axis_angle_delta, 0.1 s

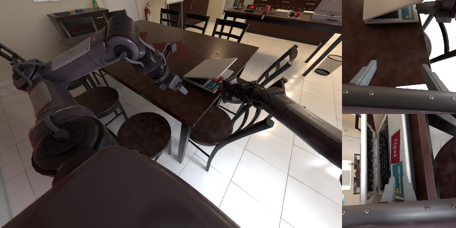R 707 184 52, 51 73 -46, 0 -54 -84, 14. L 451 298 142, 63 -10 -77, -16 -99 0, 90. Camera 114 51 458, 49 41 -77, 64 -77 0

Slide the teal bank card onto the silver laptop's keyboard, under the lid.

right position: 0.1 -2.1 1.3; rotation: -0.99 0.10 -0.01 1.9; gripper: 2.6
left position: 0.0 0.0 0.0
